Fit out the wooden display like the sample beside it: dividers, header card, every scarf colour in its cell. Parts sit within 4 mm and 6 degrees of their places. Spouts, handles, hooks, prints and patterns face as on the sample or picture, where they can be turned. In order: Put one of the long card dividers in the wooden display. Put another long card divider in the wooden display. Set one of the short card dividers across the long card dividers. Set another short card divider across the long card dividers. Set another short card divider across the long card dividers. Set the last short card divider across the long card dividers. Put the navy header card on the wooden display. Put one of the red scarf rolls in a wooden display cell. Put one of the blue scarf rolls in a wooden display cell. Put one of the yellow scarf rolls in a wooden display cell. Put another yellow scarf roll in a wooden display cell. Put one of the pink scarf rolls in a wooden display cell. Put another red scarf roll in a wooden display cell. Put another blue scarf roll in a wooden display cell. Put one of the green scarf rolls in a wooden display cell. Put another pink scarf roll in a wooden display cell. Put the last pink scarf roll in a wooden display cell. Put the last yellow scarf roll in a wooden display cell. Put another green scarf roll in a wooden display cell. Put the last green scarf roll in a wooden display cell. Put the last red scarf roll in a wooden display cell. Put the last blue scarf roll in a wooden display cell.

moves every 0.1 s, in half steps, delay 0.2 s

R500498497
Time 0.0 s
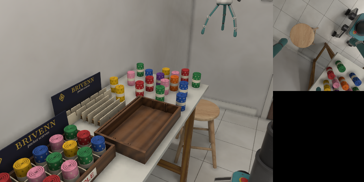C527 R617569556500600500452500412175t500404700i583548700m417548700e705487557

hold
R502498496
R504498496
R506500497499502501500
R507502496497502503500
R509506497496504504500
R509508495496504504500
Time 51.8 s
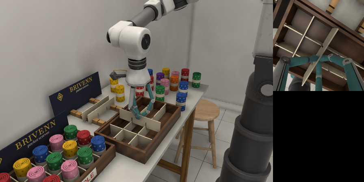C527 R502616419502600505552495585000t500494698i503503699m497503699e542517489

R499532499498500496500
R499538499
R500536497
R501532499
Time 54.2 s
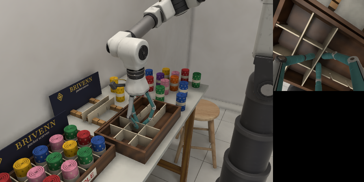C527 R501624419504600504552494585020t500483699i514508699m486508699e543522487

R444462543497438500500i499500500
R427474558497420500500
R418486566497408500500
R414494570497404500500
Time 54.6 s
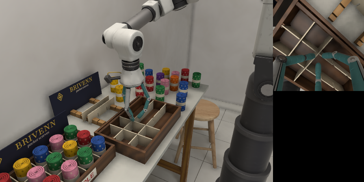C527 R495618424503600504531495595021t500484699i515508699m485508699e542517489

R412498571497402500500
R412498571496402499500
R412498571496402502500
R412498569496402502500
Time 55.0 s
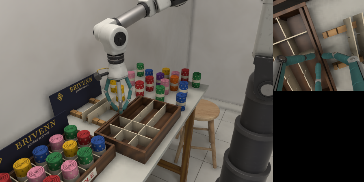C527 R483617435501600503484497599020t500484699i514508699m485508699e542513490

R419498564496408502500
R429498557497418500500
R445498545499438501500
R463498528499456501500
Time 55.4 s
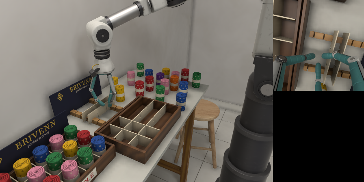C527 R466617448500600501431500572020t500484699i514508699m485508699e540513488

R481496515
R492496503500488500500
hold
R500498497
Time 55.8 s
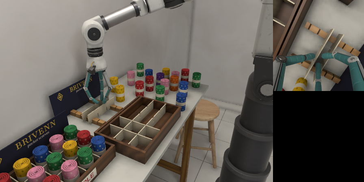C527 R460617453500600499415500553020t500484699i514508699m485508699e538514485

R501498499501500501500
R501498499
hold
hold
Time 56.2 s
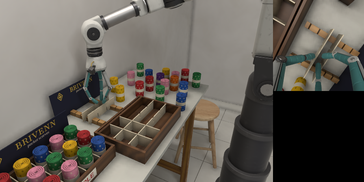C527 R460617453500600500415500552020t500484699i514508699m485508699e538514485

R501504496
R501512496
R503526497
R503534497
R503536497
